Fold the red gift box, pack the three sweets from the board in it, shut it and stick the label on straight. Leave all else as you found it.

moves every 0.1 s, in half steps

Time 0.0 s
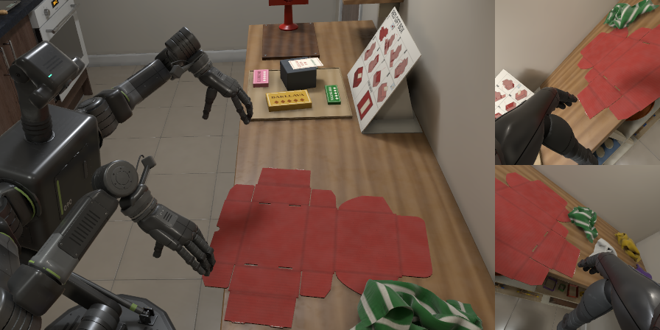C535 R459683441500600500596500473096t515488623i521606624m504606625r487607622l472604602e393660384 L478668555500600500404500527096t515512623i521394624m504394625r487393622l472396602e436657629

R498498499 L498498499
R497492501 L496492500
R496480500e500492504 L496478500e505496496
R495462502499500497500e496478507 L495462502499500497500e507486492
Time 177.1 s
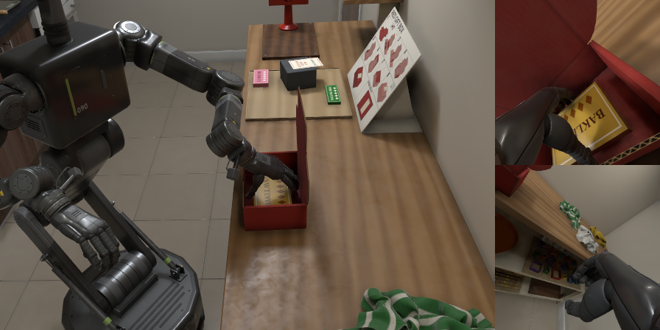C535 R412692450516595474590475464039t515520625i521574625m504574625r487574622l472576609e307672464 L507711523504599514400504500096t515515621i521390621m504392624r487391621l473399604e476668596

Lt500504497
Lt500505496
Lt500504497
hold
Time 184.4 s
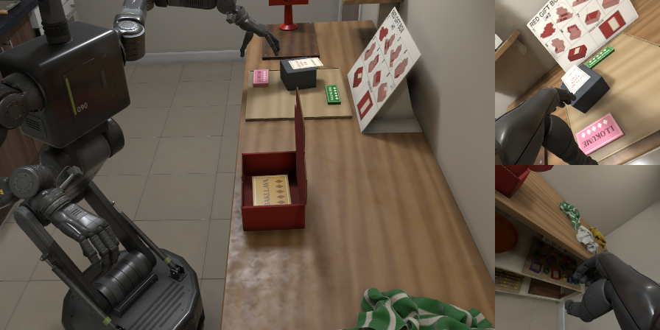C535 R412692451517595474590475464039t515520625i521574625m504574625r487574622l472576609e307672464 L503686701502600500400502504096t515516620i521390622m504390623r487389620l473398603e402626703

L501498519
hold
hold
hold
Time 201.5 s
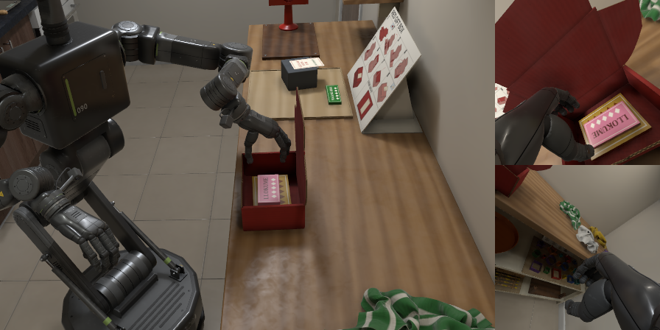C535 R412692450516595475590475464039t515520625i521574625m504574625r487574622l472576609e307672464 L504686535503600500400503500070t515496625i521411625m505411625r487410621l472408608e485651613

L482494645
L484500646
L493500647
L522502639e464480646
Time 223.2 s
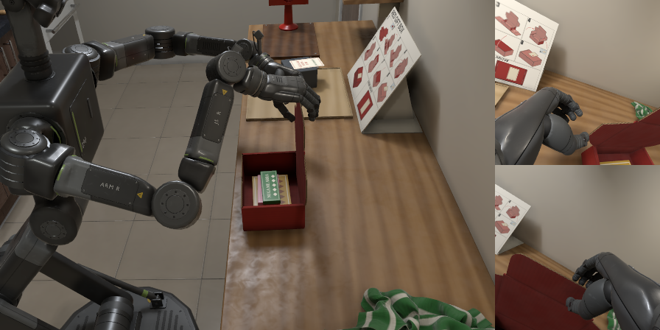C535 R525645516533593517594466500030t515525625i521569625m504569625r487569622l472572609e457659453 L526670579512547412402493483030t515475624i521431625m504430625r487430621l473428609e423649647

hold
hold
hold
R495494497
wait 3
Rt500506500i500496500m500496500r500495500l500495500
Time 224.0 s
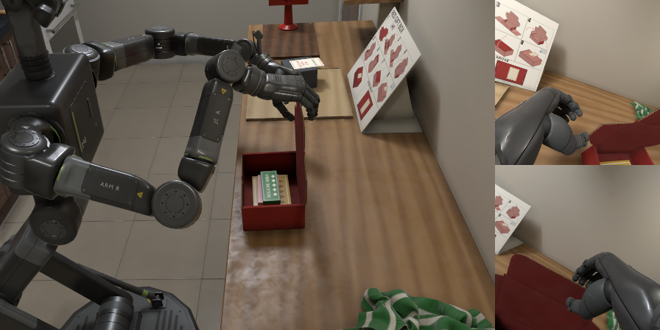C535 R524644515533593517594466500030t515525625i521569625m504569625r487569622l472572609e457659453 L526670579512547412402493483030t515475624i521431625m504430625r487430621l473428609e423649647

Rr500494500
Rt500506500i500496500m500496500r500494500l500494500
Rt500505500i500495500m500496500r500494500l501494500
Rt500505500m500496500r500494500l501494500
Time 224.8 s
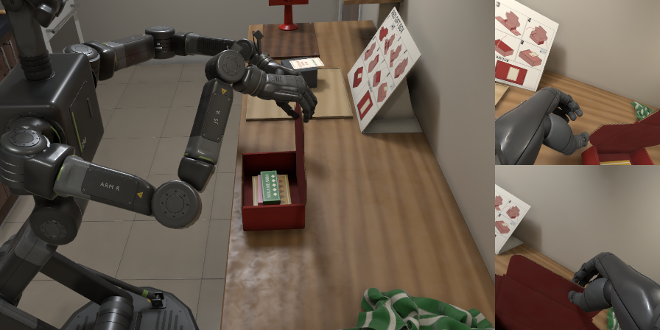C535 R525644515533593517594466500008t515536625i521559625m504560625r487556622l472558610e457659453 L526670579512547412402493483030t515475624i521431625m504430625r487430621l473428609e423649647

Rt500506500i500495500m500495500
Rt500501499i500495500m500495500r500498499l500499499
Ri500495500m500495500
Rt500507498i500498499m500500499r501497499l501498499
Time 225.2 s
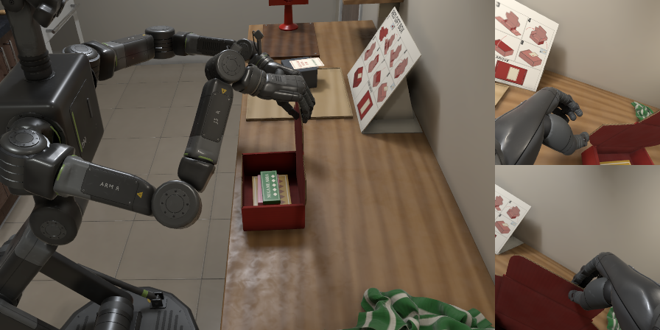C535 R524644515533593517594466500001t515537625i521554626m504553625r487553622l472555609e457659453 L526670579512547412402493483030t515475624i521431625m504430625r487430621l473428609e423649647

Rt501514496i500497498m500500499r501498499l500499500
Rt502520494i499494497m500499499
Rt502521492i499492496m500497498r500497499
R492498498501500494500i499491496m500496498r500496498l501498499
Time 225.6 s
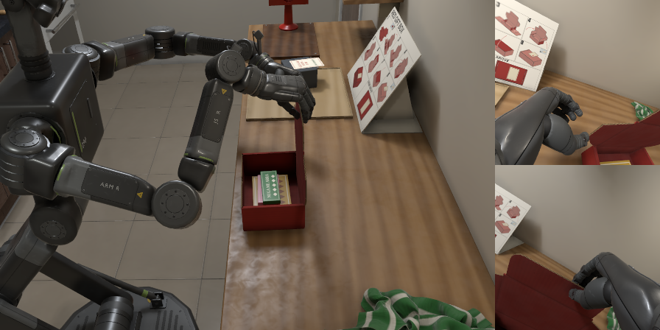C535 R524645515533593517594466500000t515540625i521554625m504554625r487553622l472556610e457659453 L526670579512547412402493483030t515475624i521431625m504430625r487430621l473428609e423649647

R476502498500500479500t502518493l501497499
R461506497501500469500
R456512497500502462500l500498499
R461518497500502462500m501496498
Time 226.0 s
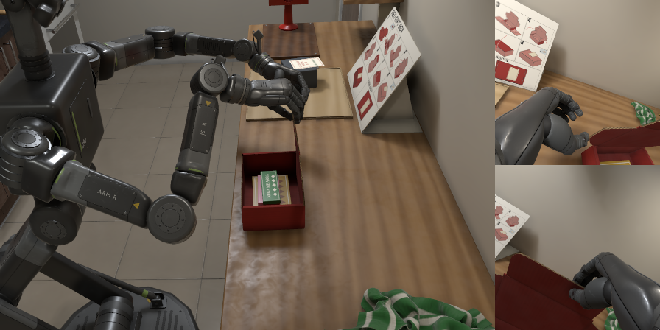C535 R519645515550585517586449501000t515540625i520554625m504554625r487553622l472556609e453666448 L526670579512547412402493483030t515475624i521431625m504430625r487430621l473428609e423649647

R464524499500500462500e465552465
R469532499502500462500e460552465
R474540497502502462500
R479546497501502464500
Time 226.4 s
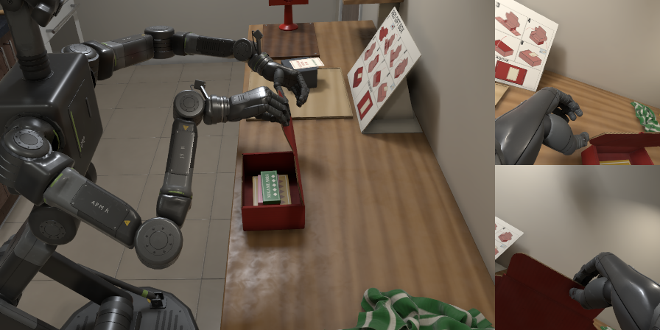C535 R513647515572567518569427501000t515542624i520555625m504555625r487554622l472557609e446675441 L525669579512547412402493483030t515475624i521431625m504430625r487430621l473428609e423649647

R483554498501502464500t502517493m500496498r501496499l501498500
R492560498501502464500
R496562498501502464500
R501554498501502464500e449550488
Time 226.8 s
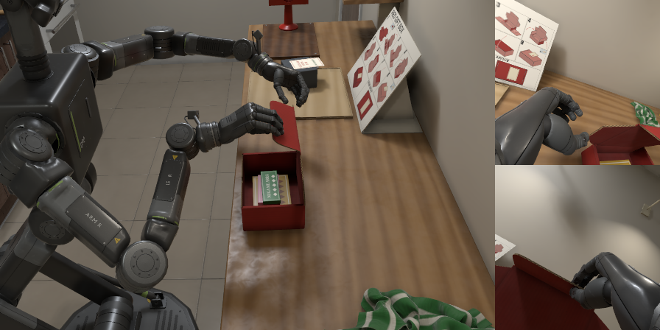C535 R510655515587546517547412500000t515542624i520555625m504556625r487556623l473556609e436687437 L525670579512547412402493483030t515475624i521431625m504430625r487430621l473428609e423649647

R502550496501500464500e454542493
R506550497500500462500i500491497l500499500e458538498
R511550497500500462500e466534504
R512546500501500469500
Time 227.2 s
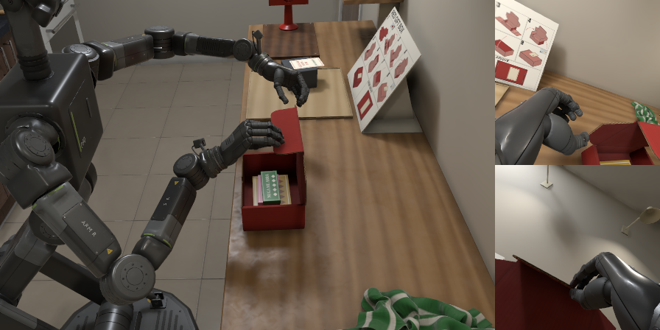C535 R511661515596524517524403501000t515541624i521554625m504556625r487556623l473555609e428694436 L525670579512547412402493483030t515475624i521431625m504430625r487430621l473428609e423649647

R508530498501498485500
R505518498
hold
hold
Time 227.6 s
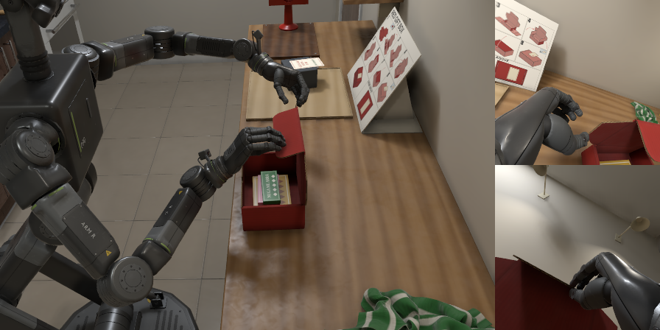C535 R511664515598512517512401501000t515541624i521555626m504557625r487557623l473555609e427696436 L525669579512547412402493483030t515475624i521431625m504430625r487430621l473428609e423649647

R503510499501500507500t502516494i499492497m500494498l500499500
R501508498501500510500t501507498i500497499m500497499r500497499
R501506498502498513500t500499500i500501500m500501500r500501500l500501500
R501504498502498513500l500502500
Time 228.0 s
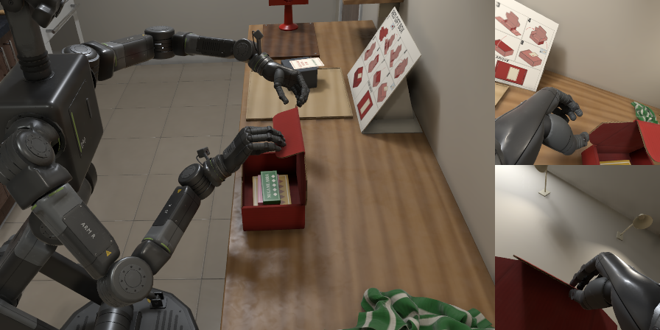C535 R511664515597516518516401500004t515539625i521557626m504559626r486558624l473554609e427696436 L526670579512547412402493483030t515475624i521431625m504430625r487430621l473428609e423649647

R501500498500500512500t500499500i500501500m500502500r500502500l500503500
R496494498500500512500t500498500i500501500m500502500r500502499l500503500
R488486498501500519500t500495499i500504499m500504499r500504499l500506500
R479478497500500525500t500489500i500509499m500510500r500509498l499510500
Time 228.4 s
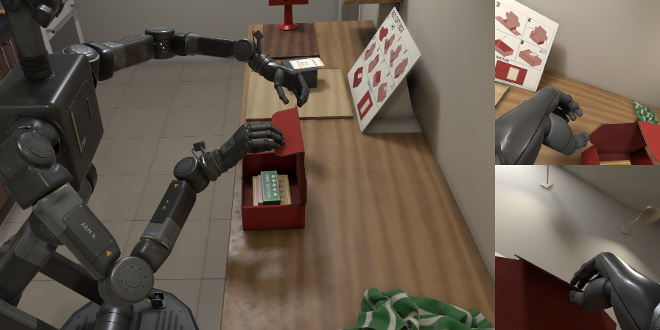C535 R510663515595526518526403500011t515536624i521561626m504563625r486562623l473560609e427695436 L526670579512547412402493483030t515475624i521431625m504430625r487430621l473428609e423649647

R469474499500500525500t500487500i500513498m500513499r502509498l498513500
R462472498499500522500i499512498m500512499r501509498l500511500
R458474498500500521500m500504500r501506499
R460472490500502521500i500500501m500498501l501502500
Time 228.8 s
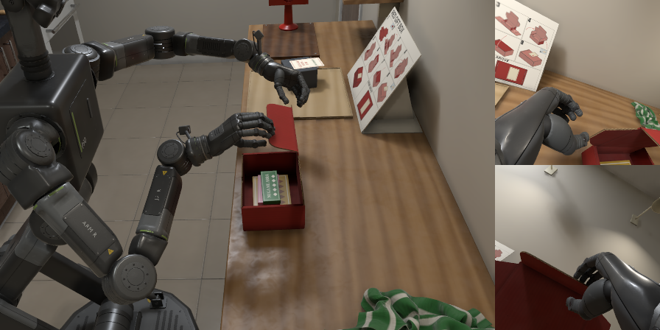C535 R502658515590541518541409500035t514525625i520574624m504574625r487574621l473572609e429694436 L526670579512547412402493483030t515475624i521431625m504430625r487430621l473428609e423649647

R471472457500502534500i500496502m500495501r501500500e520466479
R481472421499502552500m500495500r500497500e528442454
R485474401498502563500i500497500e528426440
R488478400498502563500r500497501e523426444
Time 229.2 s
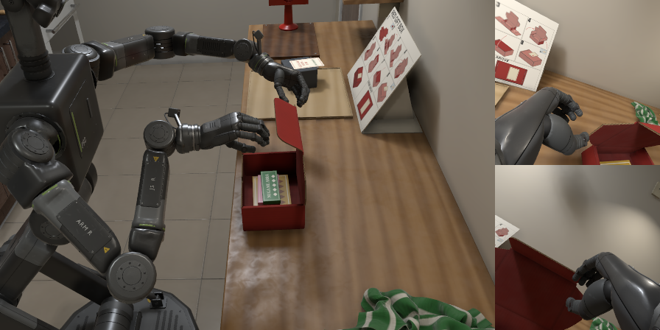C535 R498654500571569516570428500030t514524625i521569626m504569625r488571621l473572609e433684429 L526670579512547412402493483030t515475624i521431625m504430625r487430621l473428609e423649647

R499484402506500560500
R512494402516496559500
R528504406528492556500
R537512411536492551500
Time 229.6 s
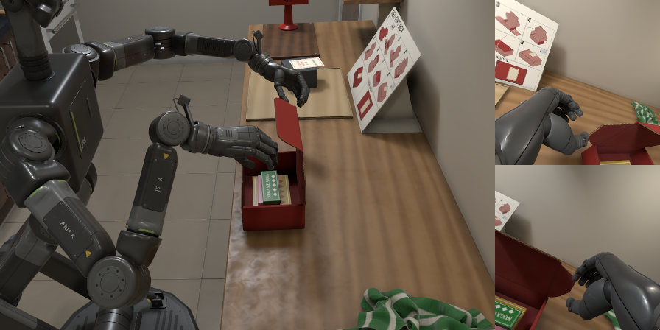C535 R501655482538588528592462496030t514524625i521569625m504569625r488570622l473572609e432674417 L526670579512547412402493483030t515475624i521431625m504430625r487430621l473428609e423649647

R543518412540492547500
R545520417542494544500
R549526435549496536500
R552534455554500530500
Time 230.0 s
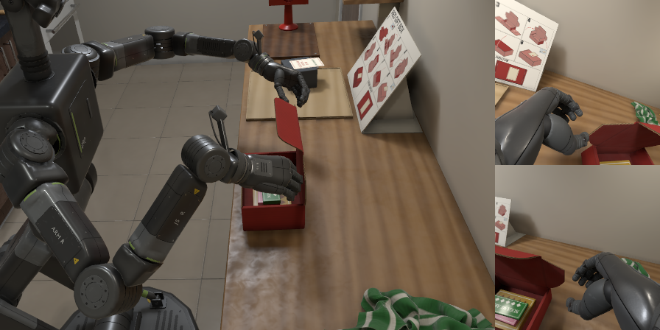C535 R509659468513584553599488493030t514524625i521569625m504569625r488570622l473572609e428674413 L526670579512547412402493483030t515475624i521431625m504430625r487430621l473428609e423649647

R551540478556506519500
R554542493557512513500
R558542511555514507500
R557536522547512505500
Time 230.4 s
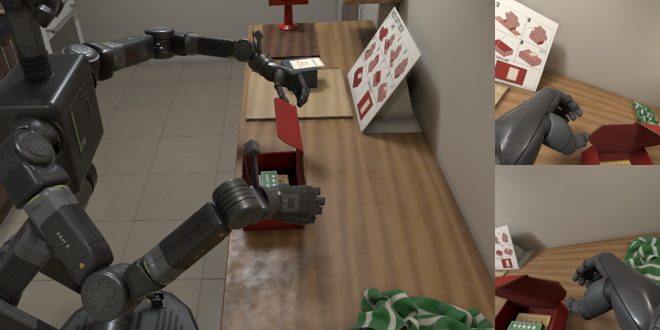C535 R521667468510555583599505485030t514524625i521569625m504569625r488570622l473572609e427682419 L526670579512547412402493483030t515475624i521431625m504430625r487430621l473428609e423649647

R538522518530508503500
hold
R500498500
hold
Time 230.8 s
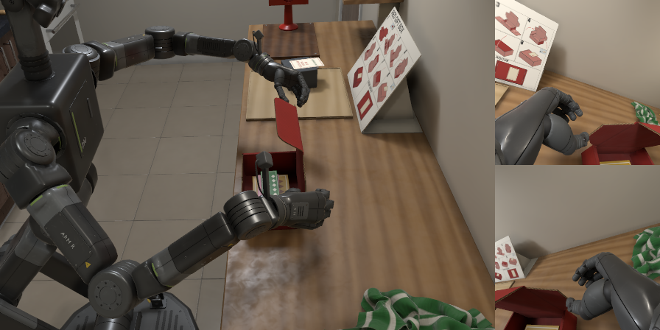C535 R525669470511547588598507483030t514524625i521569625m504569625r488570622l473572609e428686424 L526670579512547412402493483030t515475624i521431625m504430625r487430621l473428609e423649647

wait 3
R499496502
hold
hold
R497498501
hold
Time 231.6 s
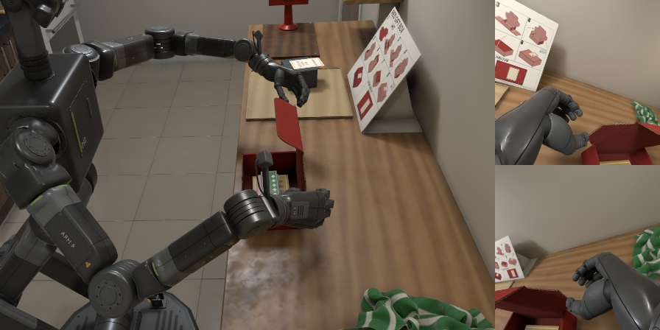C535 R525669470511547587598507483030t514524625i521569625m504569625r488570622l473572609e428686424 L526670579512547412402493483030t515475624i521431625m504430625r487430621l473428609e423649647

hold
R496498511 L497496485
R497498523 L496496470500498500500
R496500532 L495496459
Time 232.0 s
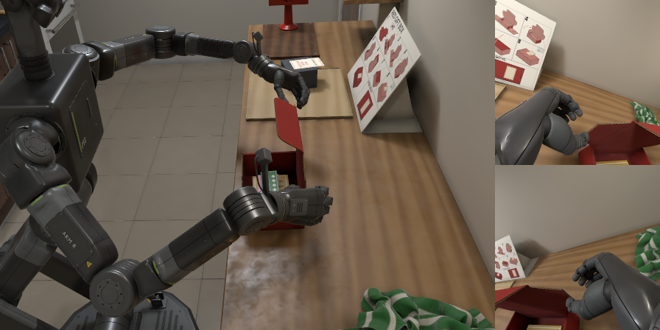C535 R525669473511547587598507483030t514524625i521569625m504569625r488570622l473572609e428686425 L525669575512547412402493482030t515475624i521431625m504430625r487430621l473428609e424648647

R497500530500502500500 L494496460
R497498530 L494496460
R497498530 L494494460500498500500
R497498530 L494496460
